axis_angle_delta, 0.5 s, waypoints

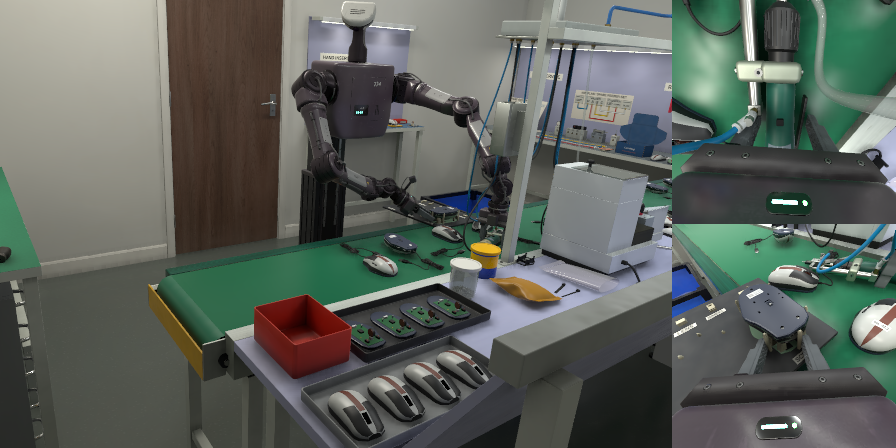R 308 218 28, 54 68 -49, 79 -62 1, 49. L 616 212 15, 2 -2 -100, 96 27 2, 64. Base. Camera 1663 -1310 642, -75 58 -32, 60 80 6

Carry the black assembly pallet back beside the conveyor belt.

right position: 0.0 0.0 -0.1; rotation: 0.39 0.89 -0.21 1.0; gripper: 4.0
left position: -0.1 0.0 1.7
base: 0.0 0.0 0.0
